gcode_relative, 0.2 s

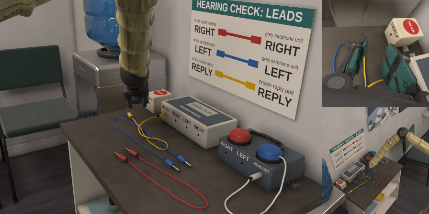R 961 -44 94, 60 46 -65, 65 -76 6, 38. Camera 112 -747 516, 76 53 -38, 58 -81 1

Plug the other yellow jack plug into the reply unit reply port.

G91 G1 X-3.0 Y5.7 Z-3.2 A-1.4 B3.1 C10.5 S42.3
